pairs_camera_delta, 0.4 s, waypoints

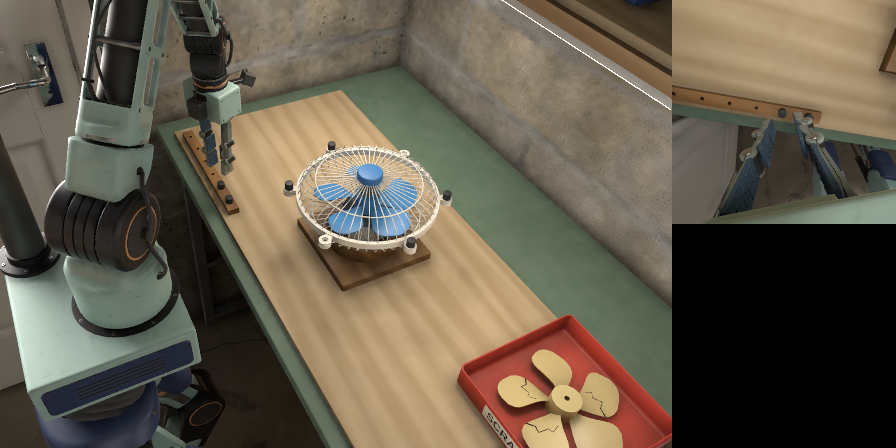R -242 -132 1269, -5 71 70, 81 44 -40, 30. Base. Camera 913, 5 -71 -70

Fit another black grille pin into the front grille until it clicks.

position x=-4 y=+36 z=+38 rotation rx=+0.7 ry=-2.8 rz=-2.8 | base forward=+0 left=+0 turn_left=+0.0
